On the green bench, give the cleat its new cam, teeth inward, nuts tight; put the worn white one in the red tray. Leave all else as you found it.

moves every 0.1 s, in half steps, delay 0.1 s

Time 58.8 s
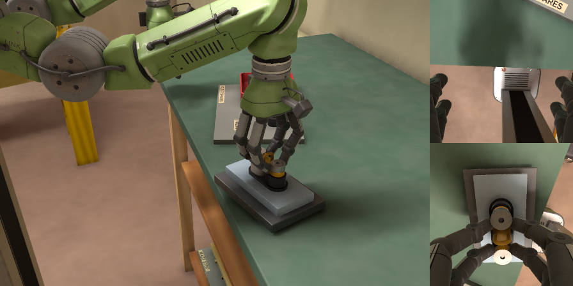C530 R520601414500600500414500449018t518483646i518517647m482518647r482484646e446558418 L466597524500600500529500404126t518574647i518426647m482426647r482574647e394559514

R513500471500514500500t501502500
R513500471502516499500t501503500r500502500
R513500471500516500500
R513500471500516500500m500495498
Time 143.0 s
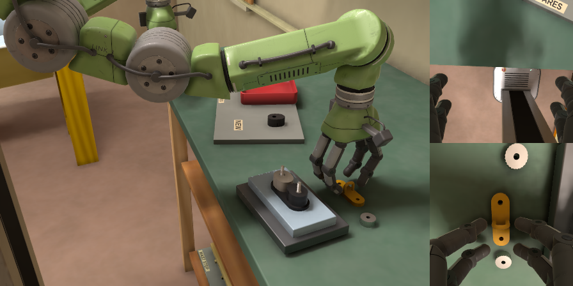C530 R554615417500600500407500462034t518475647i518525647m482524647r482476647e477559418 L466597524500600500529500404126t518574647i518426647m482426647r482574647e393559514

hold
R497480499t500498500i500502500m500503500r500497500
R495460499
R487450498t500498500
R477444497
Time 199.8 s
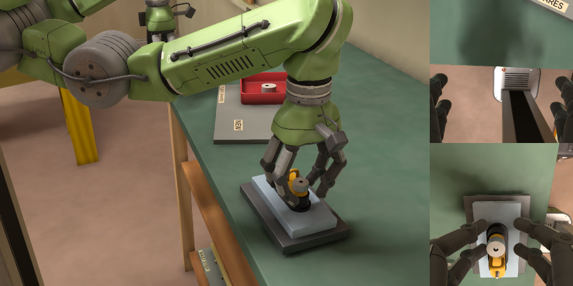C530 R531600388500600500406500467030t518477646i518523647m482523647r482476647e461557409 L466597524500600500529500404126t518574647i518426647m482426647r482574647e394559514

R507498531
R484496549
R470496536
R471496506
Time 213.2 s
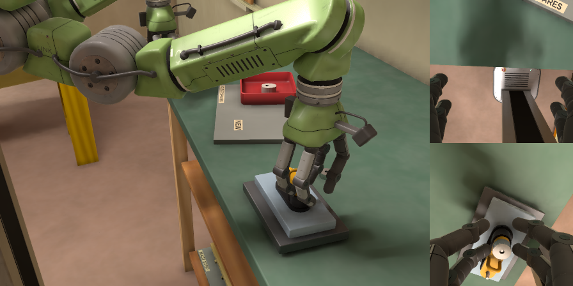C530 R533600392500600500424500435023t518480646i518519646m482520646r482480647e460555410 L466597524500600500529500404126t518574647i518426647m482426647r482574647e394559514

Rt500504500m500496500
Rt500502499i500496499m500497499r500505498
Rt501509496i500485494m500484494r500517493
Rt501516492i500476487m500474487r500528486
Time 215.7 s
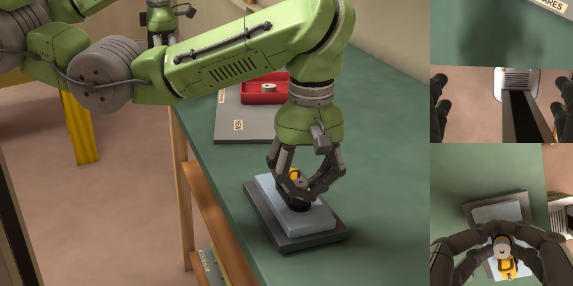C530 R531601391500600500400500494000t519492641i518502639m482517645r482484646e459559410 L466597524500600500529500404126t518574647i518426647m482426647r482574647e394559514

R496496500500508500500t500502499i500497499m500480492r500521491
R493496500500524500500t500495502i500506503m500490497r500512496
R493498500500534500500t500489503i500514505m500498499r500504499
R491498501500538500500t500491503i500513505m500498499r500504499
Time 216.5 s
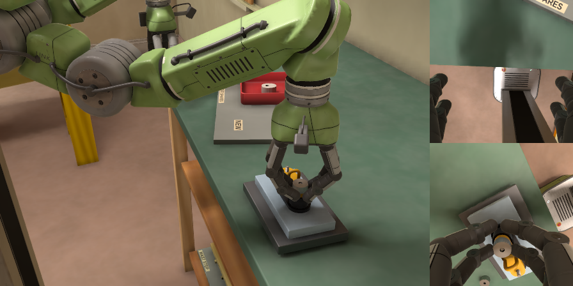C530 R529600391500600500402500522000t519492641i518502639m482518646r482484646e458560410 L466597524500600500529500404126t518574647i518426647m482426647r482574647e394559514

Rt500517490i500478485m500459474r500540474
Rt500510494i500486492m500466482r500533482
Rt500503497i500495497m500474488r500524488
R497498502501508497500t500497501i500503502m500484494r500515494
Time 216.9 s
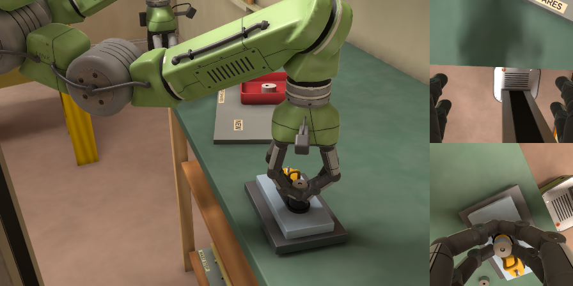C530 R529600390500600500402500521000t519492641i518502639m482518646r482485646e458560410 L466597524500600500529500404126t518574647i518426647m482426647r482574647e394559514

R495498503501522497500t500490503i500513505m500494498r500505498
R493498504500530500500t500489504i500515506m500496499r500502499
R493498504500532500500t500497502i500506503m500489497r500510497
R495498503500526500500t500514494i500483491m500472487r500527487
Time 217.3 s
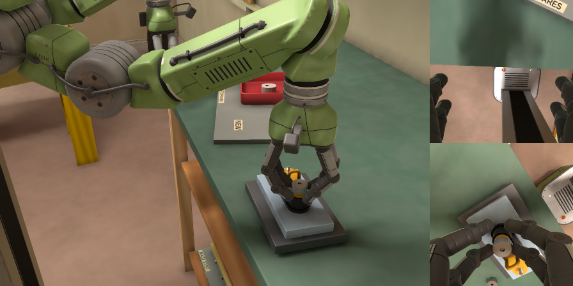C530 R528600391500600500408500539017t519482645i518514644m482520647r482483646e458561410 L466597523500600500529500404126t518574647i518426647m482426647r482574647e394559514

Rt500528485i500464476m500456473r500542473e492486502
Rt500527483i500464473m500452467r500546467e492484502
R498498501501502497500t500517490i500477484m500455471r500542472
Rt500510494i500485492m500462479r500535480
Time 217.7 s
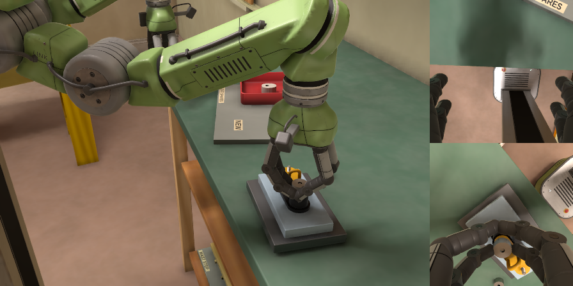C530 R528600391500600500410500544000t519493640i518502638m482520647r482485645e457560411 L466597524500600500529500404126t518574647i518426647m482426647r482574647e394559514

R497498502499502498500t500504498i500494497m500470486r500526487
Rt500497501i500502502m500480492r500517493
Rt500491503i500511505m500490496r500507497
Rt500488504i500516506m500495498r500502499
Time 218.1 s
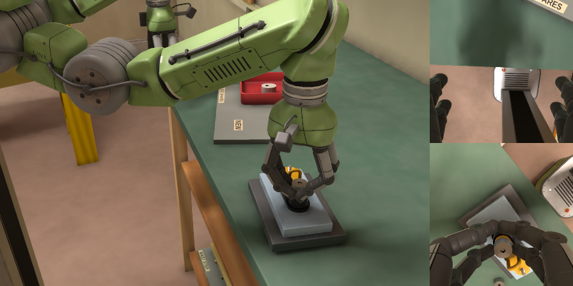C530 R528600391500600500410500544000t519489642i518505640m482520647r482484646e457560411 L466597524500600500529500404126t518574647i518426647m482426647r482574647e394559514

Rt500493503i500511505m500493498r500505499
Rt500510496i500487494m500475489r500523490
Rt500526487i500466479m500459476r500539476
Rt500530482i500461471m500452468r500545468
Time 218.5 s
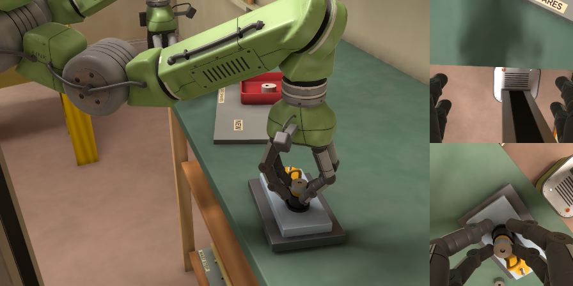C530 R528600391500600500410500544000t519492640i518502639m482520646r482485646e457560411 L466597524500600500529500404126t518574647i518426647m482426647r482574647e394559514

Rt500515491i500479485m500460477r500537477
Rt500497501i500502501m500481492r500515493
Rt500483505i500522508m500500499r500495500
Rt500481506i500525508m500504500r500491501
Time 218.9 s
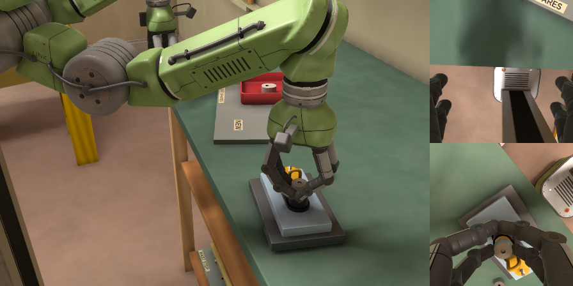C530 R528600391500600500410500544001t519488642i518506640m482520646r482484645e457560411 L466597524500600500529500404126t518574647i518426647m482426647r482574647e394559514

Rt500486504i500521506r500491501
Rt500495502i500509503m500504501
Ri500502501m500502501r500498501
Rt500501500m500501500
Ri500499500m500499500r500501500
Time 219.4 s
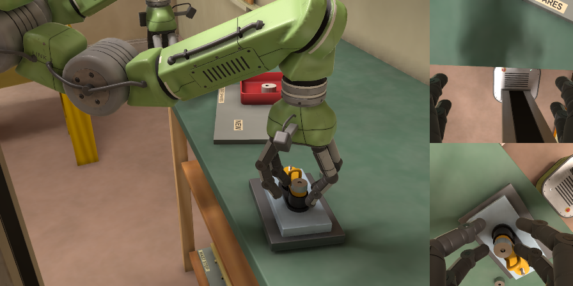C530 R528600391500600500410500545034t519475646i518525647m482523647r482476647e457560411 L466597524500600500529500404126t518574647i518426647m482426647r482574647e394559514

Ri500499500
R498496501t500500501i500500499m500501500r500499500
R499482503500496500500
R501464506500490500500
R510466524500484500500i500500501
R518478547500482500500i500500501
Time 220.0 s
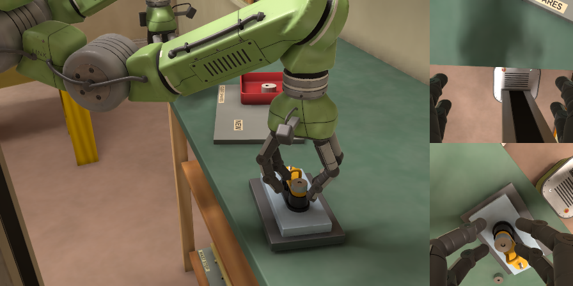C530 R529596392501600500408501540034t519475647i518525646m482524647r482476647e458556411 L466597524500600500529500404126t518574647i518426647m482426647r482574647e394559514

R531486568500478500500
R539492582500474500500i500499500
R543496589500472500500
R541498590502472499500
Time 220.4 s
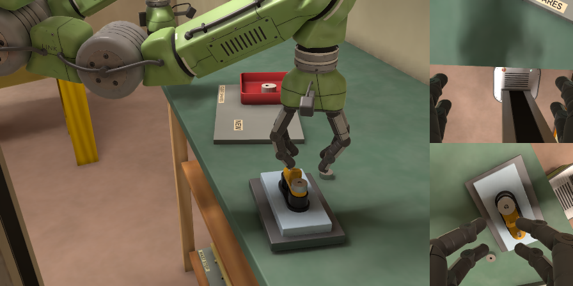C530 R536594408500600500403500523034t519475647i518525647m482525647r482475647e465554416 L466597524500600500529500404126t518574647i518426647m482426647r482574647e394559514

R539514586502472499500
R535534579501472497500
R529552564501474497500
R521564548502476499500
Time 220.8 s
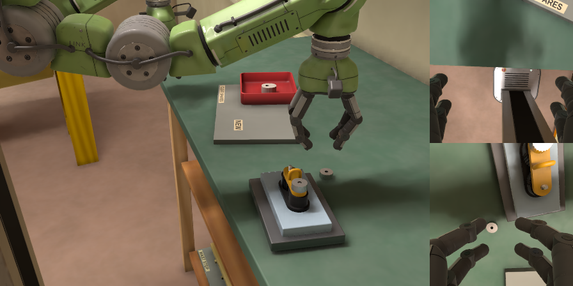C530 R545599426500600500400500501034t519475647i518525647m482525647r482475647e471556422 L466597524500600500529500404126t518574647i518426647m482426647r482574647e393559514

R514558531502482499500
R509542520501486497500
R503522510
hold
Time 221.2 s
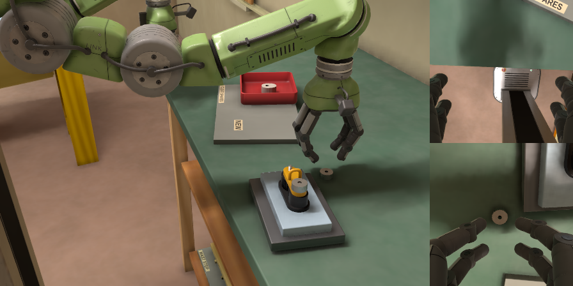C530 R549610433500600500401500488034t519475647i518525647m482525647r482475647e473560425 L466597524500600500529500404126t518574647i518426647m482426647r482574647e393559513

hold
hold
R497500499
hold
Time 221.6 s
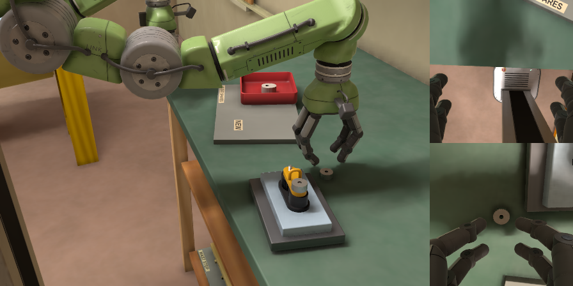C530 R549610433500600500401500488034t519475647i518525647m482525647r482475647e473560424 L466597524500600500529500404126t518574647i518426647m482426647r482574647e393559514

R497506499
R497522499
R497532499
R498530501
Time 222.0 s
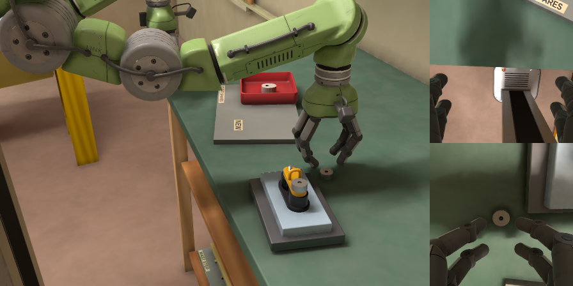C530 R548614432500600500401500488034t519475647i518525647m482525647r482475647e472562424 L466597524500600500529500404126t518574647i518426647m482426647r482574647e393559514

R498520501
Re502486499
hold
R497500499500498500500
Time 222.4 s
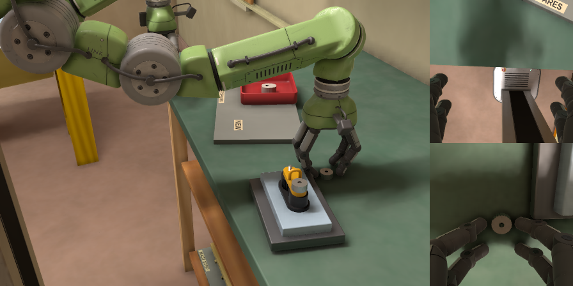C530 R549617433500600500401500489034t519475647i518525647m482525647r482475647e472562424 L466597524500600500529500404126t518574647i518426647m482426647r482574647e393559514

hold
hold
Rt500506500i500495500m500495500r500505500
hold
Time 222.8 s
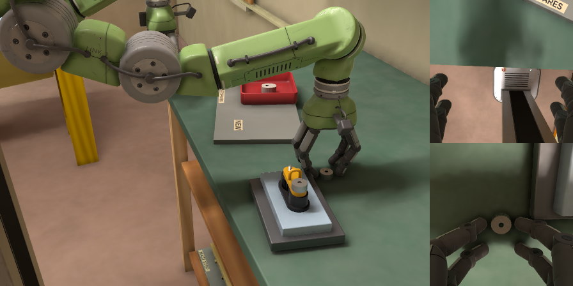C530 R549618433500600500401500488032t519476647i518524647m482524647r482476647e472562424 L466597524500600500529500404126t518574647i518426647m482426647r482574647e393559514

Rt500506500i500495500m500495500r500505500
Rt499506498i500493498m500493498r500507498
Rt499519492i500475489m500475489r500525489
hold
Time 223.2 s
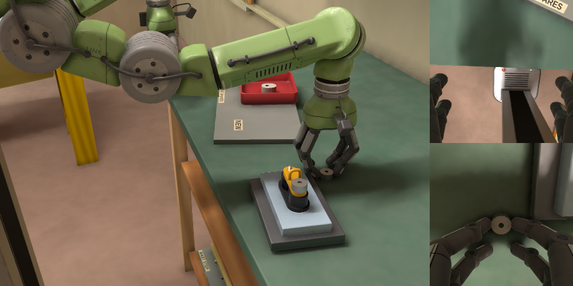C530 R549618433500600500401500488019t518483646i518518646m482513644r482487644e472562424 L466597524500600500529500404126t518574647i518426647m482426647r482574647e393559514

Rt500516494i500478491m500483493r500517493
Rt500510497i500485495m500498500r500502500
Rt501504499i500493498m500506503r500494503
Rt500503499i500495499m500507503r500493503
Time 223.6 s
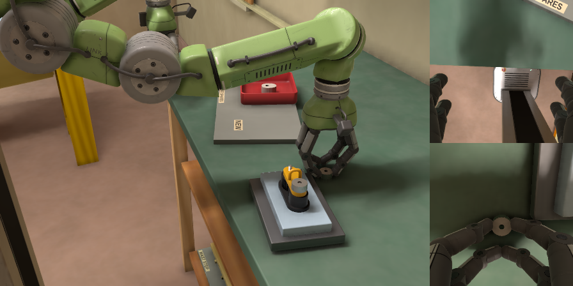C530 R549618433500600500401500488019t518483646i518518646m482507642r482493642e472562424 L466597524500600500529500404126t518574647i518426647m482426647r482574647e393559514

Rt500503499i500496499m500507503r500493503
hold
hold
R497498499i499495499
hold
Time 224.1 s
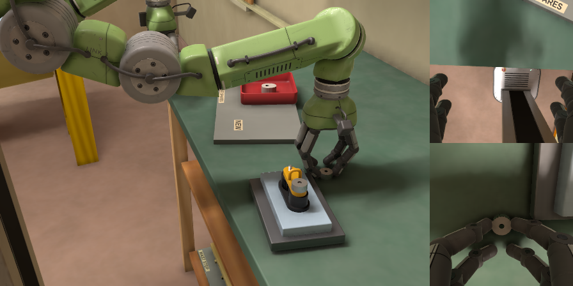C530 R549618432500600500401500488020t518483647i518519646m482514645r482486645e472562424 L466597524500600500529500404126t518574647i518426647m482426647r482574647e393559514

Re504490500
hold
hold
R497480499
R495458496
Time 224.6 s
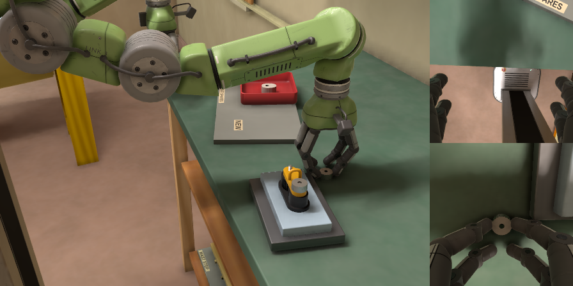C530 R548617432500600500401500488020t518483647i518519647m482514645r482486645e472561424 L466597524500600500529500404126t518574647i518426647m482426647r482574647e393559514

R489444490i499494498
R481438483
R474428476
R464422466i499494498
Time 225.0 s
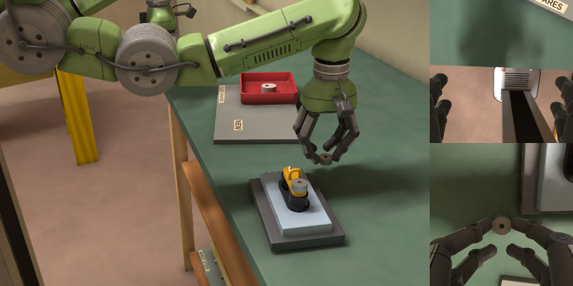C530 R546605430501600500401501488020t518483647i518519647m482514645r482486645e469557423 L466597524500600500529500404126t518574647i518426647m482426647r482574647e393559514

R451440452i499494498
R441464442i499494498
R443484446i498494498
R452496454i498494498m500499500r500501500
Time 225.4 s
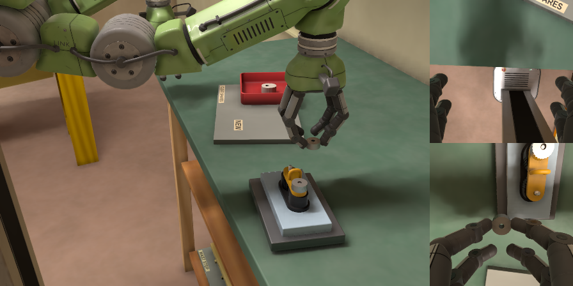C530 R534594418501600500401501488020t518483647i518519646m482514645r482486645e460554419 L466597524500600500529500404126t518574647i518426647m482426647r482574647e394559514

R463502464i498494498
R469506472i498494499m500500499
R482504485i498495499
R493500495i498495499m500501500r500499500
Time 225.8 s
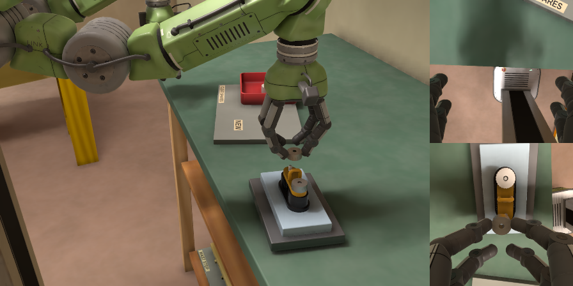C530 R528594412500600500401500488020t518483647i518519647m482513645r482487645e454554417 L466597524500600500529500404126t518574647i518426647m482426647r482574647e394559514

Rt501503499i498495498
Ri498494498
Ri498494498
R497500499500502500500i498494498
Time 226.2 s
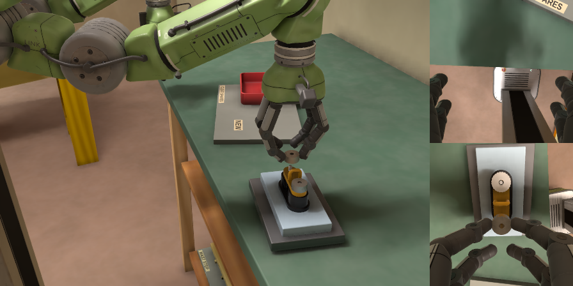C530 R528594412500600500401500488020t519482647i518519647m482514645r482486645e454554417 L466597524500600500529500404126t518574647i518426647m482426647r482574647e394559514

R497502502i498494498
R497508502i498494498
R498514501i498495498e498502501 Le500502500
R497518499i498495498
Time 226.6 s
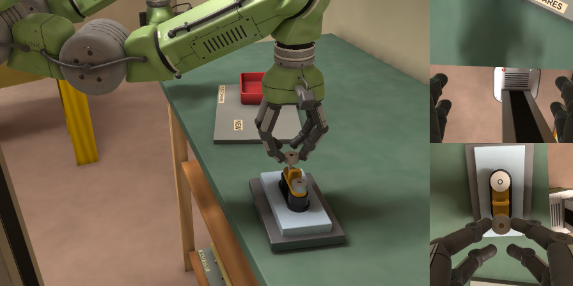C530 R528596412500600500401500489020t519482647i518518646m482514645r482486645e454555417 L466597524500600500529500404126t518574647i518426647m482426647r482574647e394559514

R496518500i498495498
R498510501i498495499
Rt499504499m500499500r500501500
R497498499
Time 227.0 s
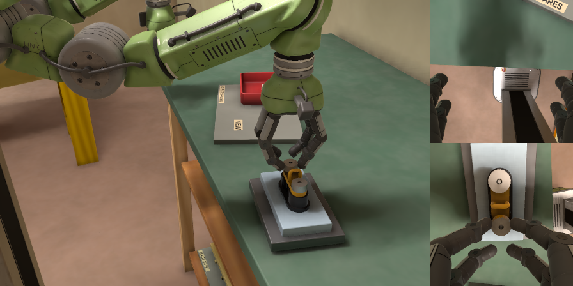C530 R528599412500600500401500489020t519483647i518518647m482514645r482487645e454556417 L466597524500600500529500404126t518574647i518426647m482426647r482574647e394559514

hold
Rt500503499i500496499
Rt500501500i500499500
Rt501500500i500501500m500501500r500499500
Rt500499500i500502500m500502500r500498500
Rt500498500i500502500m500503500r500497500
Rt500497500i500503500m500504500r500496500
Rt500496500i500504500m500505500r500495500
Ri500502500m500505501r500494501
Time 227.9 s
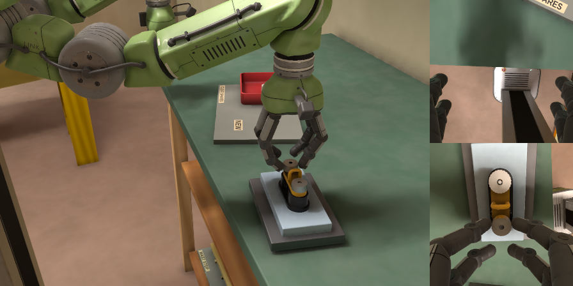C530 R528599412500600500401500489026t519480647i518521647m482516645r482484645e453556417 L466597524500600500529500404126t518574647i518426647m482426647r482574647e394559514

Rm500505501r500495501
Rm500504501r500496501
hold
hold
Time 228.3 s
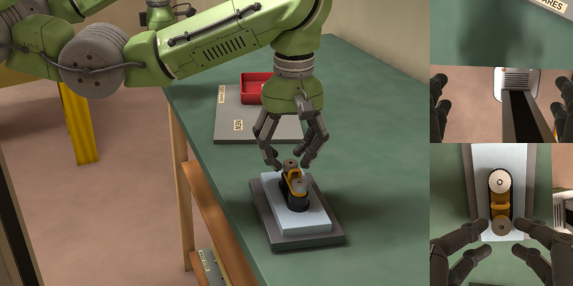C530 R528599412500600500401500489030t519477647i518523647m482522646r482478646e453556417 L466597524500600500529500404126t518574647i518426647m482426647r482574647e394559514

R503502489
R506504483500498500500
R503502512
R498498543
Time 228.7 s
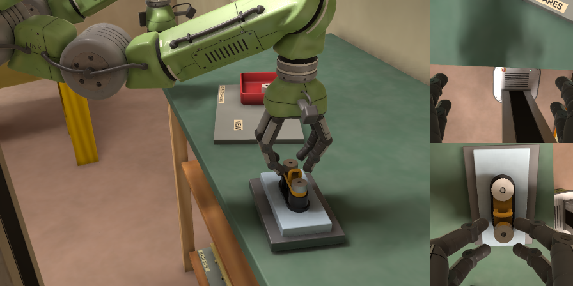C530 R529600411500600500401500488030t519477647i518523647m482522646r482478646e454556417 L466597524500600500529500404126t518574647i518426647m482426647r482574647e394559514

R484498535
R476498507r500499500
R484498472
R499498452
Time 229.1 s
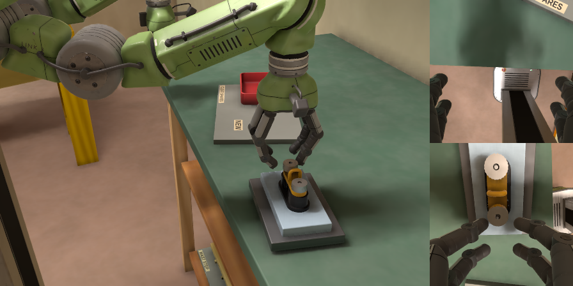C530 R526600413500600500401500488031t519476647i518523647m482522646r482477646e451557418 L466597524500600500529500404126t518574647i518426647m482426647r482574647e394559514

R515500463t500501499
R523500491
R512498528
R494498550
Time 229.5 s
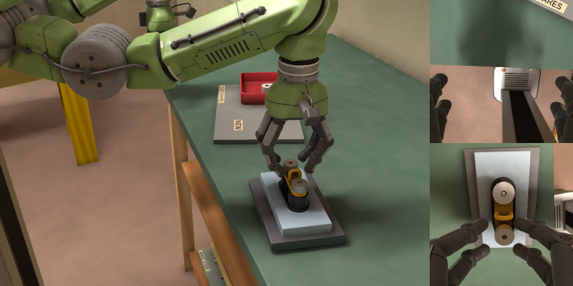C530 R529600412500600500401500488032t519477646i518525647m482522646r482477646e455556417 L466597523500600500529500404126t518574647i518426647m482426647r482574647e394560514

R480498537
R473496509
R482498473
R499500452
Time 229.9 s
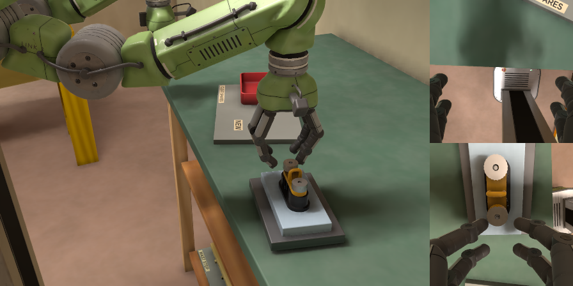C530 R526599414500600500401500488032t518476647i518523647m482522646r482477646e451557418 L466597524500600500529500404126t518574647i518426647m482426647r482574647e394559514

R517500462
R523500491
R512500525
R494498550
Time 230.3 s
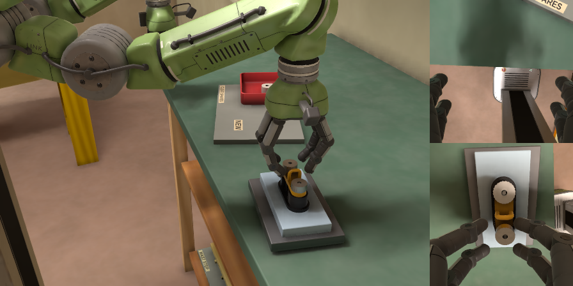C530 R529600412500600500401500488032t518477646i518525647m482522646r482477646e455556417 L466597523500600500529500404126t518574647i518426647m482426647r482574647e394560514

R479496540
R474496511
R484498472
R498500450
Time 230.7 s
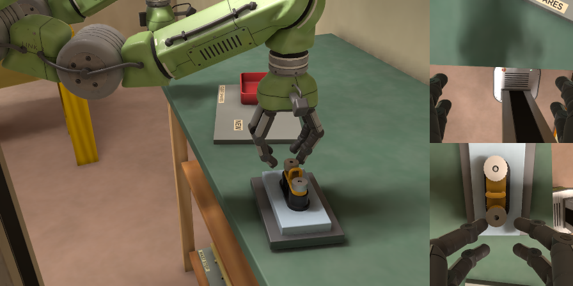C530 R526599414500600500401500488032t518475647i518523647m482522646r482477646e452557418 L466597524500600500529500404126t518574647i518426647m482426647r482574647e394559514

R514502461t500502500
R523500491t500502500
R513498527
R496498549
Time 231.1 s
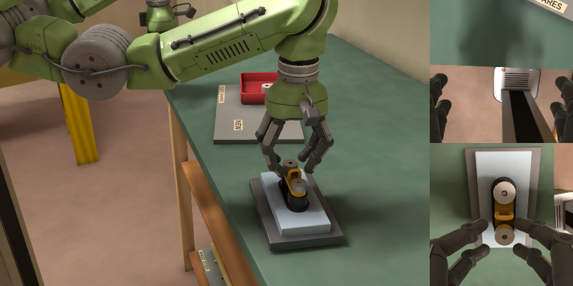C530 R530600412500600500401500488032t518477647i518525647m482522646r482477646e455556417 L466597523500600500529500404126t518574647i518426647m482426647r482574647e394560514

R478498538
R471496510t500499500
R482498473
R501500451
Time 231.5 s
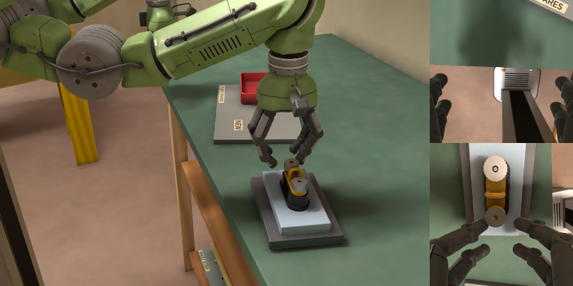C530 R526599414500600500401500487033t518474647i518523647m482522646r482477646e451557418 L466597524500600500529500404126t518574647i518426647m482426647r482574647e394559514

R516502460t500503499
R522500490
R512498528t500501500
R495498551
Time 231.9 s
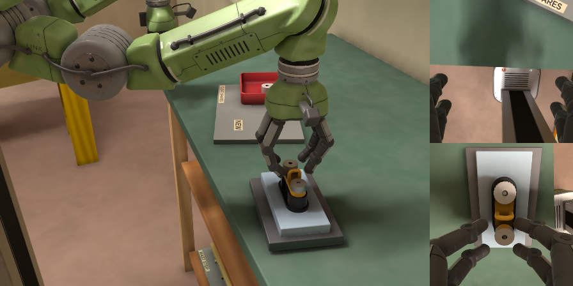C530 R530600411500600500401500488031t518477646i518524647m482522646r482477646e455556417 L466597523500600500529500404126t518574647i518426647m482426647r482574647e394560514

R478498538
R473496509
R484498472
R500500449
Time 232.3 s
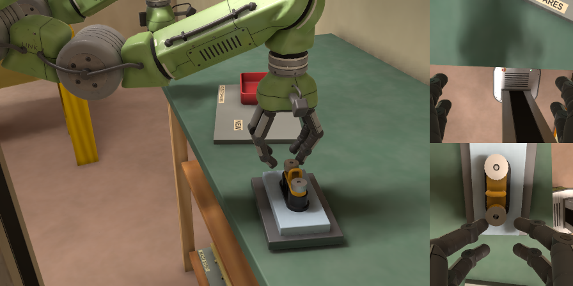C530 R526599414500600500401500488032t518475647i518523647m482522646r482477646e452557418 L466597524500600500529500404126t518574647i518426647m482426647r482574647e394559514

R514502461
R523500491
R513498527
R496498549
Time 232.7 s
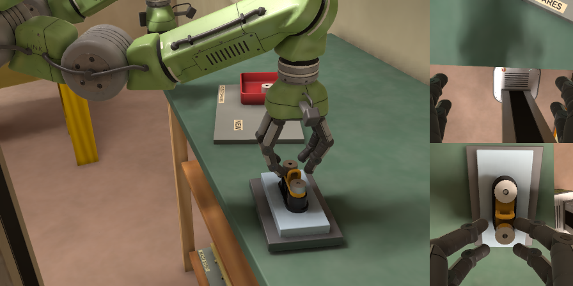C530 R530600411500600500401500488031t518477647i518524647m482522646r482477646e455556417 L466597523500600500529500404126t518574647i518426647m482426647r482574647e394560514

R485498534
R484498505
R490498487
R498500480
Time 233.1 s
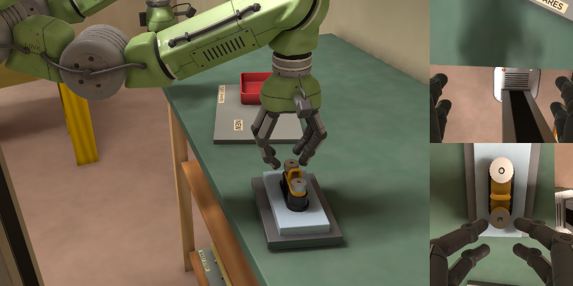C530 R527600413500600500401500488030t518477647i518523647m482522646r482477646e453557418 L466597524500600500529500404126t518574647i518426647m482426647r482574647e394559514

R501500486
hold
hold
hold
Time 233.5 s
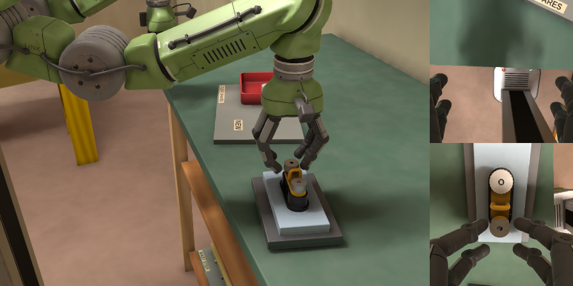C530 R528600412500600500401500488030t518477647i518523647m482522646r482477646e453557417 L466597524500600500529500404126t518574647i518426647m482426647r482574647e394559514

hold
hold
R504498486500508500500
R509496481500512500500
